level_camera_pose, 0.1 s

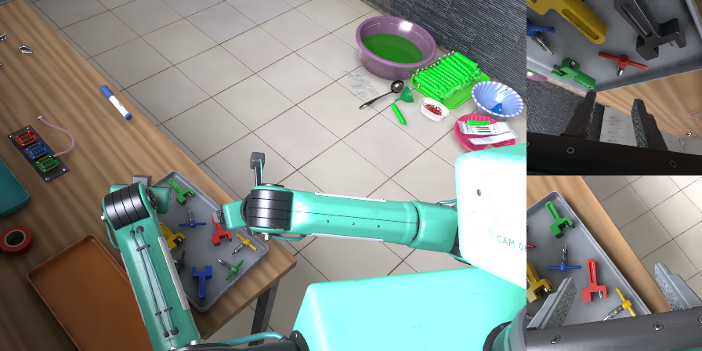R 40 874 616, -19 81 55, 94 0 34, 93. L -156 898 668, 1 72 70, -100 0 1, 42. Camera 964, 8 77 63, 100 -10 0
R510718404481581555594500534093 L461724417501572570400500501042

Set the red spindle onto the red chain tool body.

L461726418500571570400500500017
